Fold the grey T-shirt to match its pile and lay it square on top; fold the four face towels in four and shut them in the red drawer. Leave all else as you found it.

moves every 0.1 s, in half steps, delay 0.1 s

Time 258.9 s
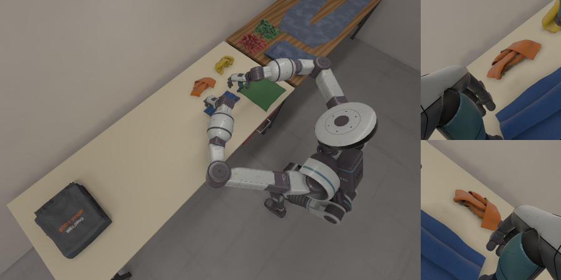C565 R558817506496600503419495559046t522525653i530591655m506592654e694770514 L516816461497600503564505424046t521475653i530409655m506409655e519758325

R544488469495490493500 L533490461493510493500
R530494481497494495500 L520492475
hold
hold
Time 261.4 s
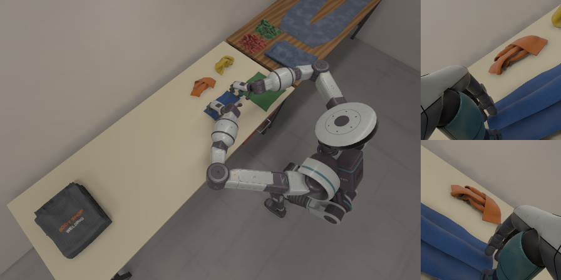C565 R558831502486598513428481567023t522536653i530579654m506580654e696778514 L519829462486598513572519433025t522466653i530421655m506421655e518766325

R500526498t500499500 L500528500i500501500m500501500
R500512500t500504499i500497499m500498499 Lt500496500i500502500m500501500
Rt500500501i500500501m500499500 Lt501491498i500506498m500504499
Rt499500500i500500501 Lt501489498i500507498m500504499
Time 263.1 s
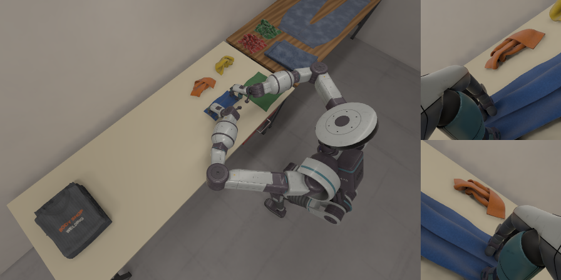C565 R558838501486598513428481567021t521538653i530579655m506580654e696782514 L519836462486598513572519433021t521462653i530421655m506420654e518770325

R498502502498500498500t500495500m500502500 L498504502498500498500t501504500i500498500m500498500
R495502503496500497500i500502500e496490501 L495502503496500497500t501504500m500499500
R495502505496500497500t500493501i500503500m500503500 L495502505496500497500t501507501i500497500m500497500
R495502505496500497500t500494501 L493504505496500497500m500498500
R495502505497500495500t500492501i500504500m500504501 L493504505497500495500t501508501i500496500m500496500e501490508
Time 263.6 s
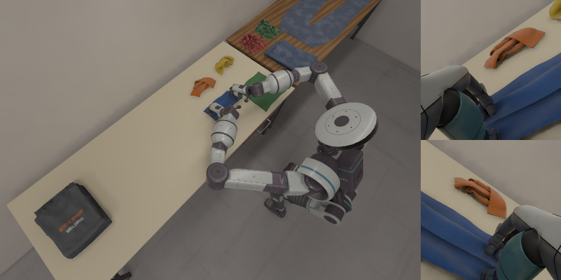C565 R558838502488599511428483567026t521535653i530581655m506581654e695781514 L519836463488599511572517433026t521465653i530419655m506419654e518770326

R495502505497500495500i500502500m500502501 L495504503i500498500m500498500
R495502505t500491500i500504500m500504500 L495504503498500498500t500509500i500496500m500495500
R497502506498500498500t500494500i500502500m500502500 L495504503498500498500t500506500i500498500m500498500
R497502506498500498500t500491500i500505500m500506500 L495504505498500498500t500509500i500495500m500495500
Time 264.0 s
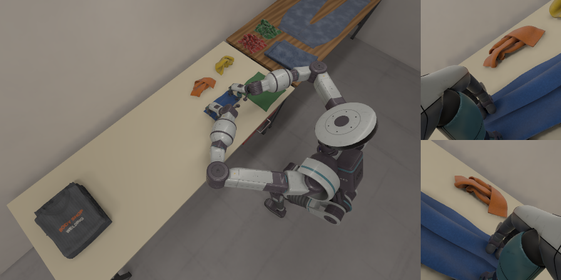C565 R557838503490599509427486567035t521529653i530585655m506585655e693780514 L518836463490599510572514432034t522470653i530415655m506415654e518768327

R495502505496500497500t500494501i500503500m500504500 L495504505498500498500i500497500m500497500
R495502503t500492500i500505500m500506500 L495502505498500498500t499510500i500494500m500494500
R495502503i500503500m500502500 L497502506498500498500t499508500
R495502503498500500500t500492500i500504500m500504500 L497504504498500498500t499509500i500493500m500493500
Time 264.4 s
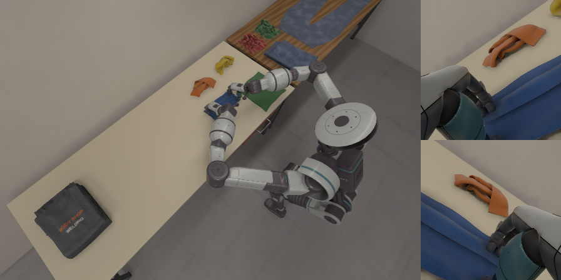C565 R556838504492599507427489568045t521523653i530589654m506590654e692780514 L517836464492599508573512432044t522476653i530411655m506411654e518768328

R495502503498500498500 L495504503t500507501i500497500
R495502503t501493500i500504500m500506500 L495502503498500500500t500508501i500497500m500493501
R495502503m500503500 L495504503498500500500i500498500m500494501
R495502505498500500500t501495500i500504500m500504500 L495504505498500498500t500507500i500497500m500494501
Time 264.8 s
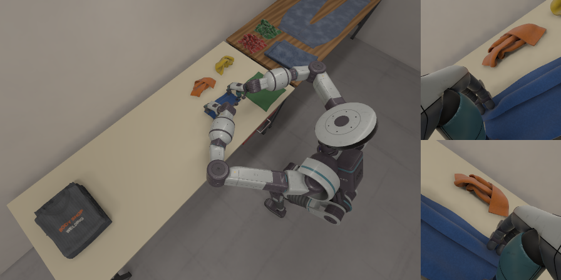C565 R556838504493600507427491568056t521517653i530593655m506594654e691780513 L516836465493600507573510432057t521482653i530405655m506404654e518768330

R495502505i500503500 Lt500506500i500497500m500495500
R495502505498500498500t500496500i500504500m500503500 L495504503t500506500i500497500m500495500
R495502503i500503500m500502500 L495504503498500500500t500505500i500497500
R495502503t500496500i500504500m500503500 L495504503t500505500i500497500m500499500
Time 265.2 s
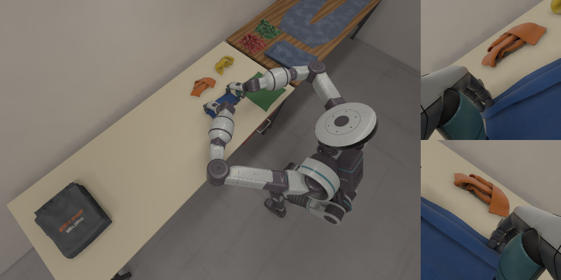C565 R555838505494600505427492568065t522513653i530598655m506598654e690780513 L515836465494600506573508432068t521487653i530402655m506397655e519768330

R497502504500500500500t500498500 L495504505t500505500i500496500
R497502504t500496500i500504500m500504500 L495504503500500500500t500504499i500496500
R495502503t500498500 L497504504t500504499i500496500m500498500
R495502505498500500500t500496500i500504500m500504500 L497504504500500498500i500497500
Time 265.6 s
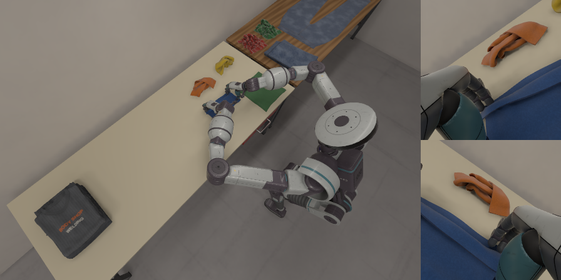C565 R554838506495600505427493568071t522510653i530602655m506602654e689780513 L514836466495600505573507432075t522492653i530397655m506396655e519768332

R495502505t500498501i500502500m500502500 L495502505t499503500i500497500m500497500
R495502505t500496500i500504500m500504500 L495502505t500503500i500497500m500497500
R495502503500500498500t500499500i500502500m500502500 L495502503500500500500
R497500504t500497500i500504500m500505500 L495502503t500502501i500497500m500497500
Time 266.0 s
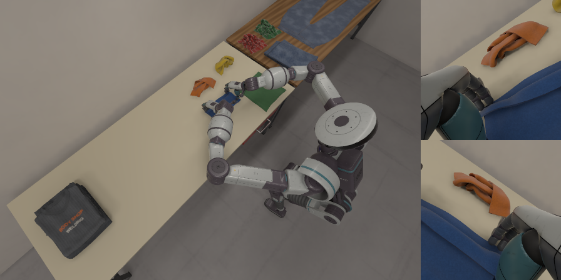C565 R553838506495600504427494568079t521506653i530606655m506606654e689780513 L514836467496600505573506432082t521495653i530393655m506393655e519768332

R495500503m500503500 L495502503498500500500t500501501
R495502503t500496500i500505500m500505500 L495502503t500502501i500496500m500496500
R495502503500500500500t500498500i500503500m500502500 L495502503
R495502503t500496500i500504500m500504500 L495502503t500503500i500496500m500496500
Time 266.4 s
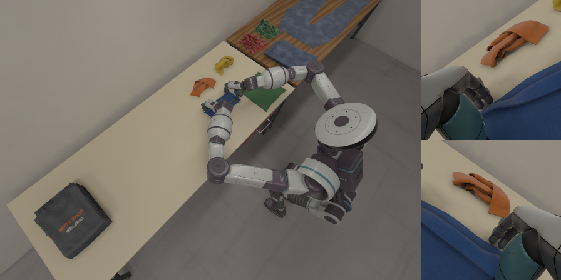C565 R552838507496600504427495568087t521503653i530610655m506610654e688779513 L513836468496600503573505432087t521498653i530390655m505390655e519768333

R495500503 L495502503
R497502504500500500500
Rt501499500
Rt501500500 Lt499499500
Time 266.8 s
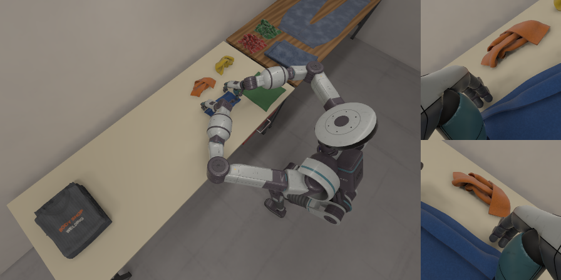C565 R552838508497600504427495568094t521499653i530614655m506614654e687780513 L512836468496600503573505432094t522501653i530386655m505386655e519768334

Rt500501500
Lt499498500
Rt500502500 L500502502500500500500
Lt500497500
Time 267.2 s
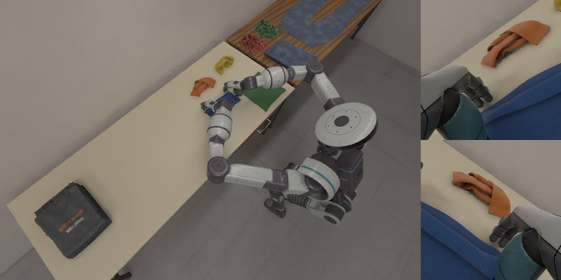C565 R552838508497600504427495568094t522499653i530614655m506614654e687780513 L512836468496600503573505432094t521500653i530386655m505386655e519768334

Rt500502500
Rt500502500
R498502500 Lt500498500
Rt500502500
hold
R502496500502500502500t500502500i500499500m500499500e506492501 L500496500504500503500t500498500i499501500
R502486498505500507500 L502486500507500505500
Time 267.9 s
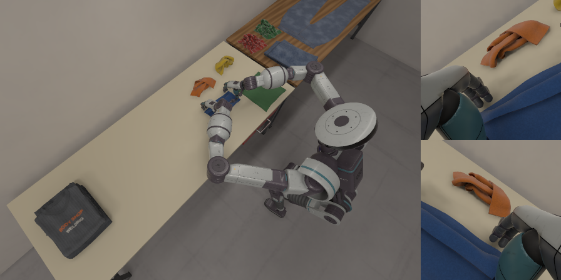C565 R552838508497600504427495568092t522502653i530614655m506614654e687780513 L512836468497600503573505432092t521498653i530386655m505386655e519768334

R505480497509500510500 L504480499509500510500i499500500
R505484493509500510500t500505500i500497500m500498500 L504482499509500510500t501495500i500503500m500502499
R507490495507500507500t500502500i500499500 L506488501507500507500t500498500i500501500m500501500e499494494
R505496497t500504500i500496500m500496500 L504496501t500497500i500504500m500504500
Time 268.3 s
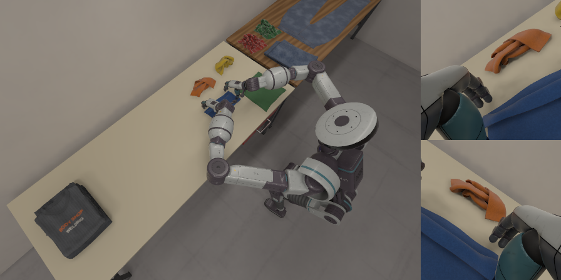C565 R552835507491599509427487567086t522505653i530612655m506612654e689779513 L513833468491599509573513433087t521495653i529388655m505387654e519768332

R505500497t500504500m500498500 L504500499t500496500i500505500m500505500
R505500495t500502500i500499500 Lm500505500
R507500493t500504500i500497500m500497500 L505500497500500502500t500495500i500505500m500505500
R507500493502500500500t500504500i500495500m500495500 L505500497t500498500i500501500m500501500
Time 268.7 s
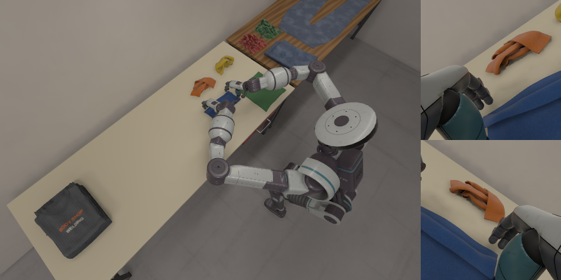C565 R553834506490599510428486567081t522508653i530609655m506610654e691779513 L513833468490599510573514433078t521491653i529393655m506392654e519767331

R507500493t500505500m500495500 L505500497t500494500i500504500m500502500
R507502493t500505500i500495500m500495500 L505500497502500500500t500498500i500502500m500503500
R505500493t500505500i500495500m500495500 L505500495t500495500i500505500m500505500
R505500493500500502500i500495500m500495500 L505500495i501504500m500505500
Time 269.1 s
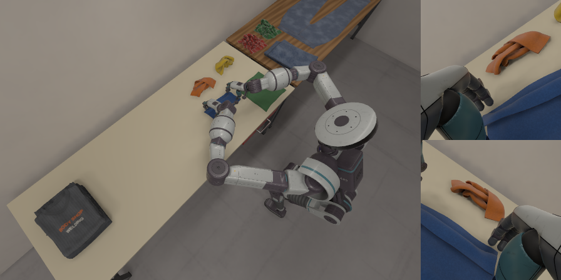C565 R555834505489599510428485567069t522514653i530603655m506604654e692779514 L515832467489599511572515433070t521487653i529397655m506396654e519767331

R508500491t500504500i500495500m500495500 L505500495t500496500i501505500m500505500
R510502491t499504500i500496500m500495500e506494501 L507500495t500496500i500504500m500505500
R507500493i500495500m500495500 L507500493t500496500i500505500m500505500
R507500493t500504500i500496500m500496500 L505500493t500496500m500504500
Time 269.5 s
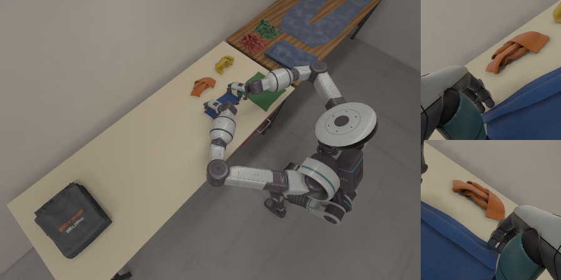C565 R556835503488599510428484567058t521519653i530597655m506597654e693779514 L516832466489599511572515433059t521482653i530402655m506402654e519767330

R507500493t500504500i500495500m500495500 L505500493t500496500i500505500m500505500
R507500493502500500500t500504500 L505500495t500496500
R507500493t500504500i500495500m500495500 L505500495502500502500t500496500i500505500m500505500
R507500493t500504500 L505500495t500496500
